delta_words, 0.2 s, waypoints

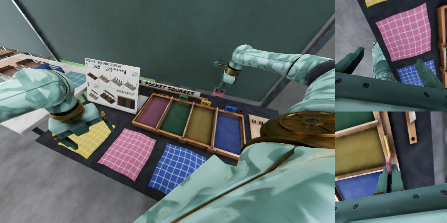R 305 419 543, -16 99 6, 36 0 93, 5. L -262 357 202, 0 100 0, 82 0 58, 110. Base. Head -35 48. Camera 1389, 0 74 67, 100 0 0

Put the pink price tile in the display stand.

R right 0 tipaway 0 close 5 L left 1 down 1 B517512500
